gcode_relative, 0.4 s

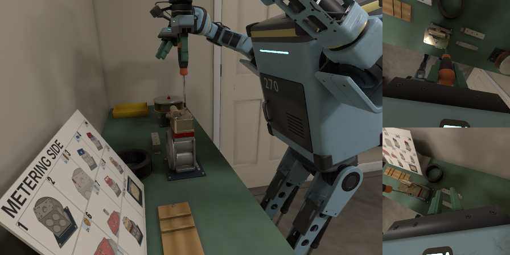R 466 -282 1213, 54 35 -76, 54 -84 0, 20. L 414 -74 1218, 0 -1 -100, 7 -100 1, 29. Base. Camera 556 735 1276, -19 -92 -35, -98 21 -3

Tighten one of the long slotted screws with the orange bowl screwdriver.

T2 G91 G1 X-0.6 Y4.3 Z-4.4 A0.0 B0.0 C0.5 S11.1
